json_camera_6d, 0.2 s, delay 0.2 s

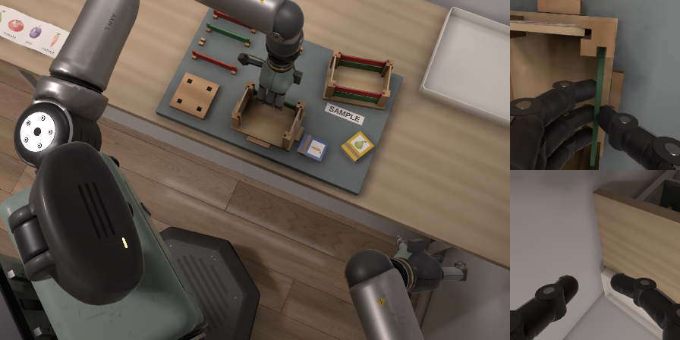R 368 178 989, 76 -2 65, -64 -14 75, 27, tips 0 -23 145, 23 102 129, 0 21 146, -23 102 129. L 47 -177 1260, -6 40 92, 40 -83 39, 0, tips 0 10 144, 23 -6 146, 0 -6 146, -23 -6 146. Base. Camera 1235, 0 -29 -96
{"right": {"position": [0.368, 0.178, 0.989], "rotation": [-0.075, 0.990, 0.116, -0.642, -0.137, 0.754], "gripper": 0.027, "thumb": [0.000, -0.023, 0.145], "index": [0.023, 0.102, 0.129], "middle": [0.000, 0.021, 0.146], "ring": [-0.023, 0.102, 0.129]}, "left": {"position": [0.047, -0.177, 1.260], "rotation": [-0.917, -0.384, 0.110, 0.396, -0.833, 0.386], "gripper": 0.000, "thumb": [0.000, 0.010, 0.144], "index": [0.023, -0.006, 0.146], "middle": [0.000, -0.006, 0.146], "ring": [-0.023, -0.006, 0.146]}, "base": [0.000, 0.000, 0.000]}

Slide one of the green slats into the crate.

{"right": {"position": [0.368, 0.178, 0.989], "rotation": [-0.075, 0.990, 0.116, -0.642, -0.137, 0.754], "gripper": 0.027, "thumb": [0.000, -0.023, 0.145], "index": [0.023, 0.102, 0.129], "middle": [0.000, 0.021, 0.146], "ring": [-0.023, 0.102, 0.129]}, "left": {"position": [0.047, -0.173, 1.274], "rotation": [-0.916, -0.384, 0.112, 0.397, -0.834, 0.383], "gripper": 0.001, "thumb": [0.000, 0.011, 0.144], "index": [0.023, -0.007, 0.146], "middle": [0.000, -0.007, 0.146], "ring": [-0.023, -0.007, 0.146]}, "base": [0.000, 0.000, 0.000]}
